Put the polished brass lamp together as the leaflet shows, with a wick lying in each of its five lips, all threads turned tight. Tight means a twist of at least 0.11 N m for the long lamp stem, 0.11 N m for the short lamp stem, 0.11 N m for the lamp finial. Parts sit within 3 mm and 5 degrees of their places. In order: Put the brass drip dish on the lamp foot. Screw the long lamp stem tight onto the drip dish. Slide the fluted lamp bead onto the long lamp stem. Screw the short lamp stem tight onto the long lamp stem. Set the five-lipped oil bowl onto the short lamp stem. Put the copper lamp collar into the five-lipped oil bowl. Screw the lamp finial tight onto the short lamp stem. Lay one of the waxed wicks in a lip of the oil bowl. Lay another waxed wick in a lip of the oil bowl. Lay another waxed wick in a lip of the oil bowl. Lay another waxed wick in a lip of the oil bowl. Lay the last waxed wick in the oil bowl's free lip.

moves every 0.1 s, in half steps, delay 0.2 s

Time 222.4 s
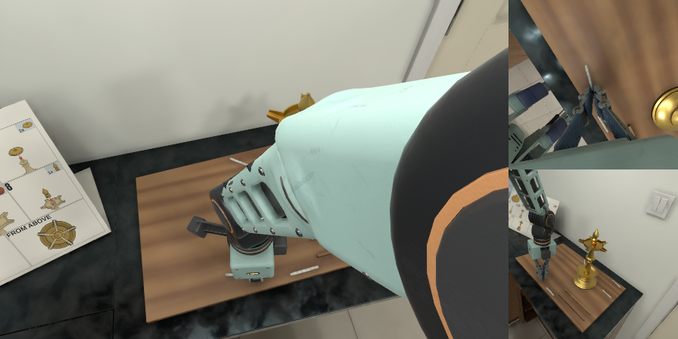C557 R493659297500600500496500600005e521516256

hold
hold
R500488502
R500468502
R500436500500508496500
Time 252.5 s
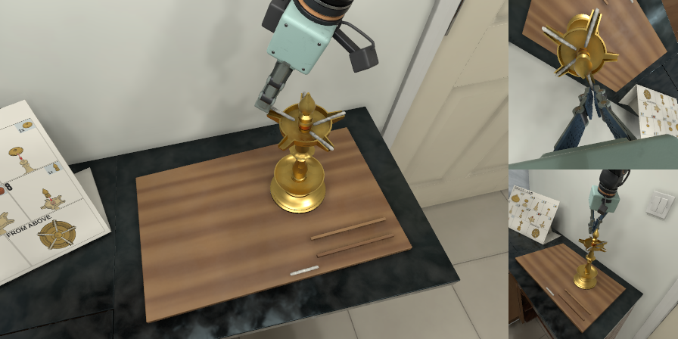C557 R501602350466593513463500407005e562522262

hold
hold
hold
hold
hold
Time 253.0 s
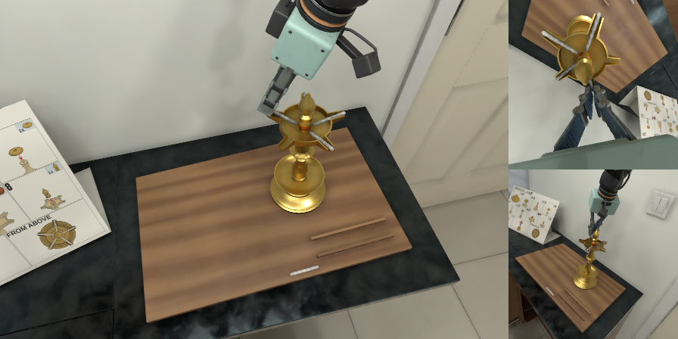C557 R501602350466593513463500407005e562522262

R500500500500500500508
hold
hold
hold
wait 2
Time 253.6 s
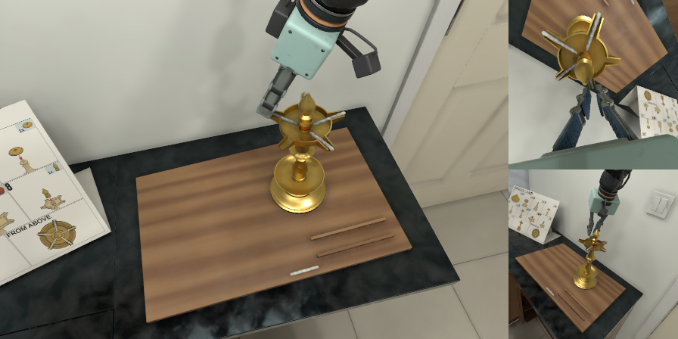C557 R501602350466593513463500407014e562522262

R490490499
R476484495
R452500478499494496500
R437524458497488494500
R448540431497482490500
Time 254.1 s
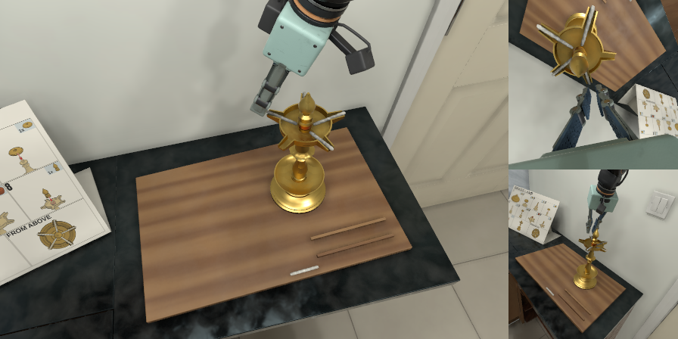C557 R494602346468594511466500406014e559522262

R479546409498478488500
R515542393498476488500
R542538388498476486500e512466433
R558536388498474486500
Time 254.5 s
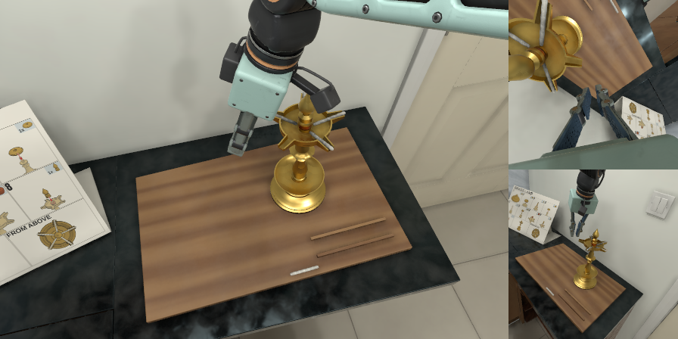C557 R491611329474596506480500402014e556516256

R561542395496474485500
R558562404496474485500
R550584422498474486500
R537604442500474484500
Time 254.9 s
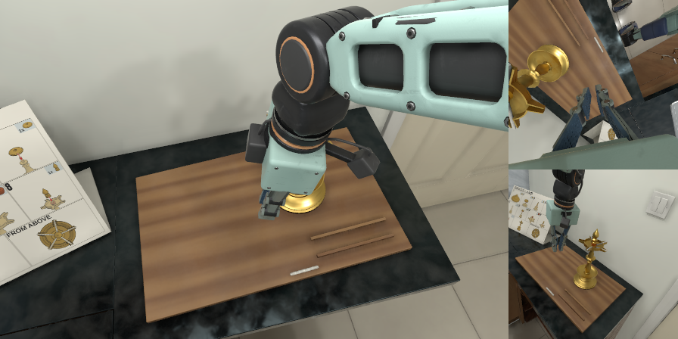C557 R504623303485599500501501400014e557510241

R523614463500476484500
R510606481500478486500
R505588495501480488500
R500560500503484490500
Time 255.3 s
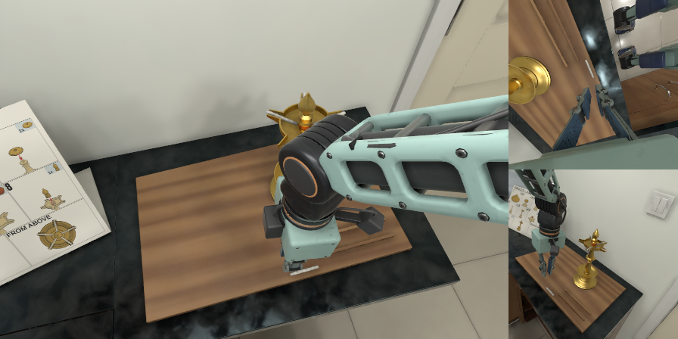C557 R509645296495600499517499402014e556514251

R500536500503490494500
R500516500502496496500
hold
hold
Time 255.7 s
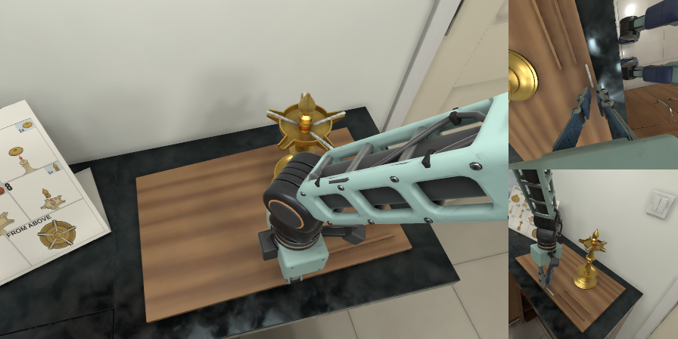C557 R509654296500600500526500403014e553518259

hold
hold
R500510500
R500520500
R498522500
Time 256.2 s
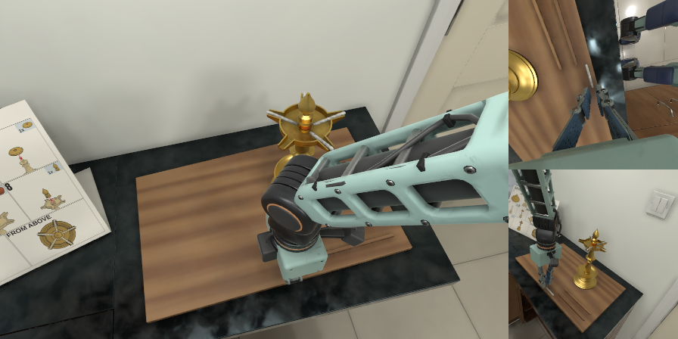C557 R509654296500600500526500403014e552518260

R498518502
R500510500
hold
R500504500500500500493
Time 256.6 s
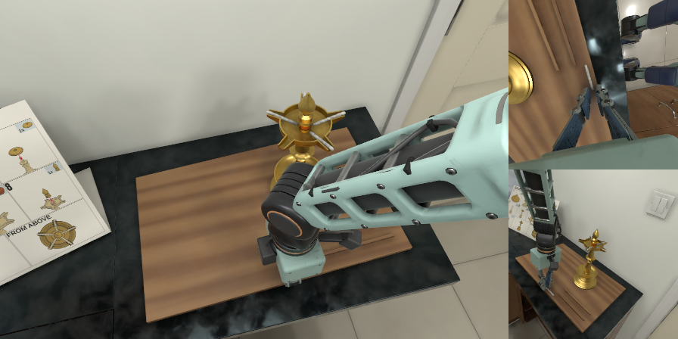C557 R508658296500600500526500403014e551520263

R500504500500500500493
R500504500500498500494
R500502504500498500495
hold
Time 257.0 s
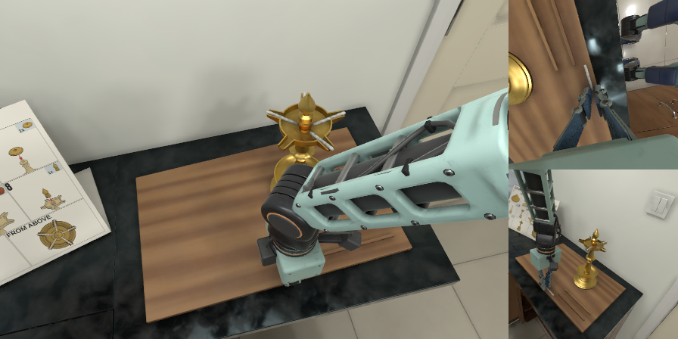C557 R508659296500600500526500403005e551520263

hold
hold
hold
hold
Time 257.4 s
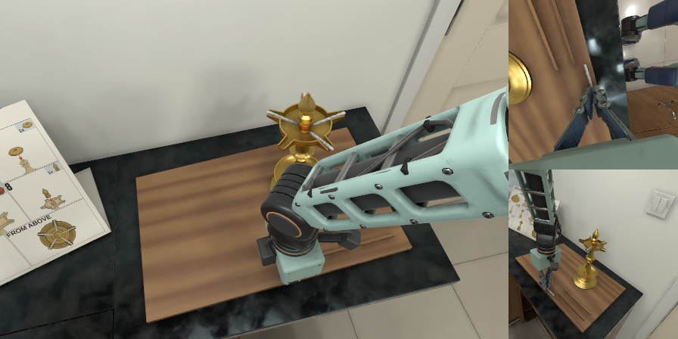C557 R508659296500600500526499404004e551520263

hold
R502486502e511496489
R502466502
R500432502500494504500
R497406506497488508500
R496390514495480511500
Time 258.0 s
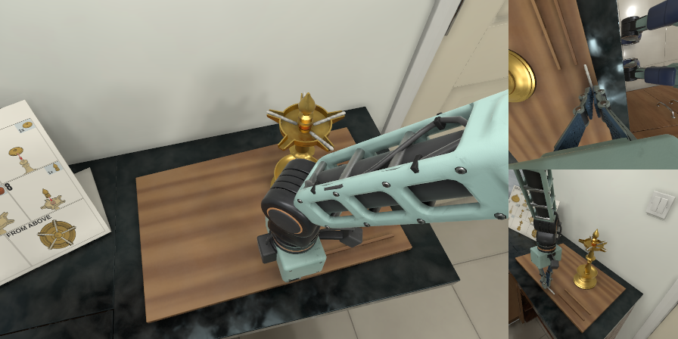C557 R509653296500600500527500404004e554517256

R495384524492474515500e550490454
R492382535492472515500e553506480
R488390547490472515500e545522512
R484398561488472515500
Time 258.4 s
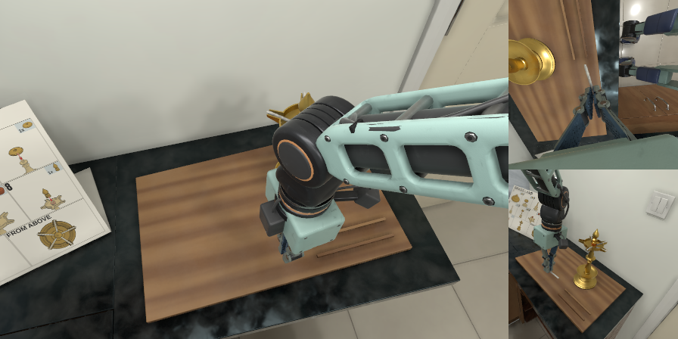C557 R508629301491600497542501409004e563514245

R483402572488470515500
R484414577490470515500
R484422577490472513500
R491448569489474511500
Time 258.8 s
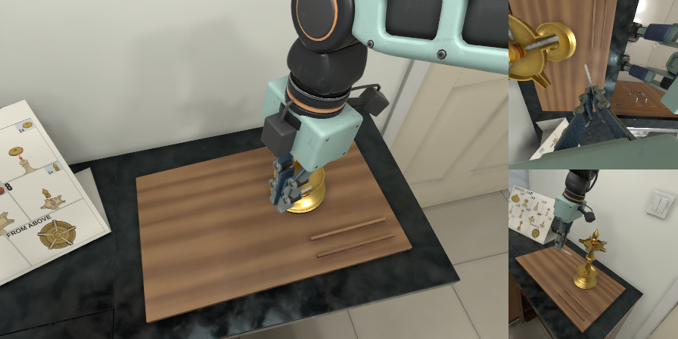C557 R505606314482597486560500420004e569522257

R499476558489476511500
R505502537493482507500
R506516519495488505500
R503514506498494502500
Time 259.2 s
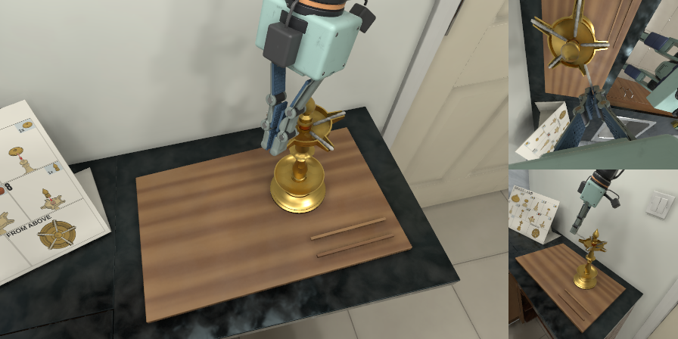C557 R504597328477594474574500433004e566533272

R502506502500498500500
hold
hold
hold
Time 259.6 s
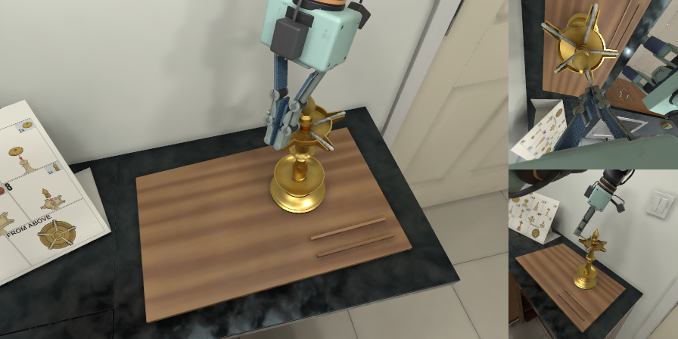C557 R504599330477593472577500436004e566535274

R503508504
R505514507
R505516507500502500500
R503512504
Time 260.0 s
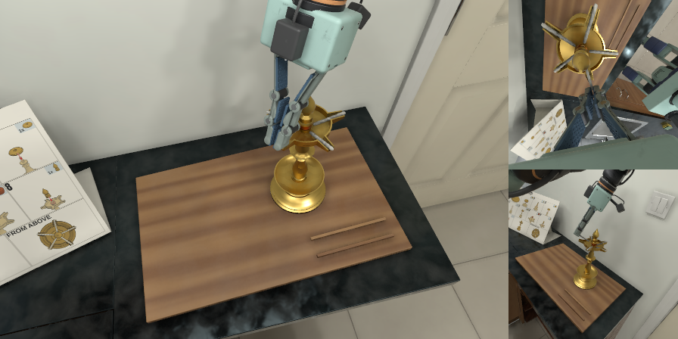C557 R505600330477593472577500436004e567536275

R504506502
hold
hold
hold
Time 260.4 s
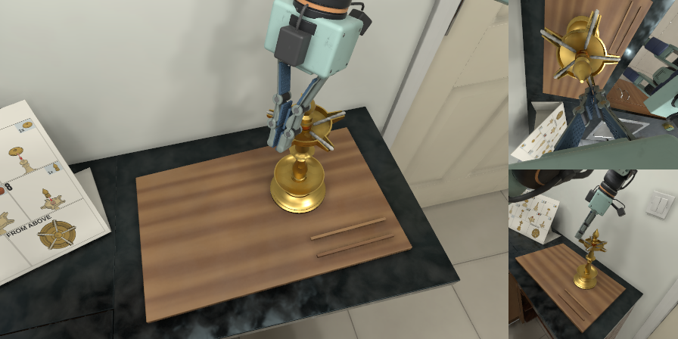C557 R506602331477593473576500435004e567536275

hold
R500500500500500500510
R500500500500500500508
hold
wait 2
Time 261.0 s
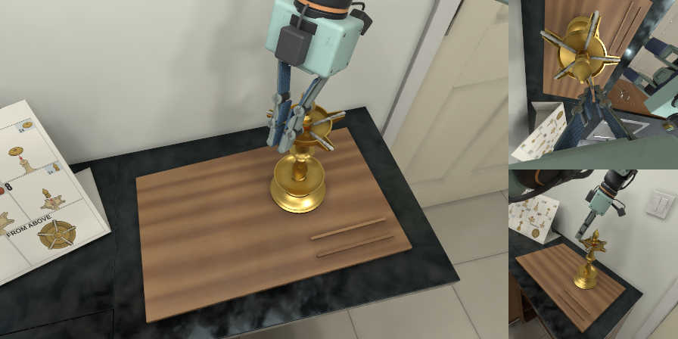C557 R506602331477593473576500435014e567536275

hold
R510492485506500497540
R522482466513500490540
R540464440520500484540
R552452422525500481535e514412371
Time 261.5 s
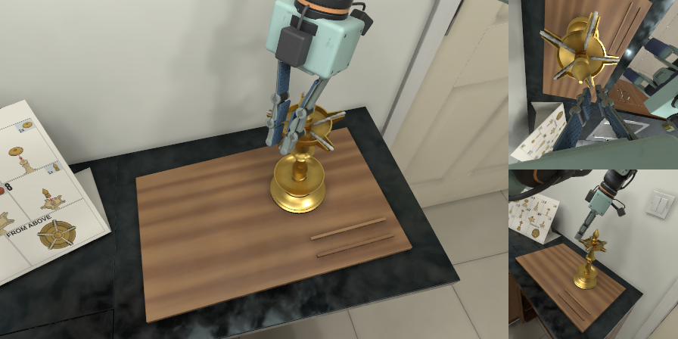C557 R507601329479595476576500435020e568531269

R555452416525500479500e501418359
R548460425521500480500e495440374
R533474448514500484500e497466413
R522484470507500489500e496484449
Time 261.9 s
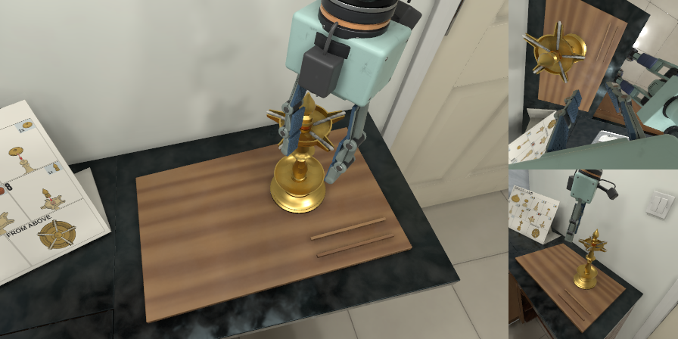C557 R518591312493600494576501435060e569514239

R510492487
hold
R500500502500500500500
hold
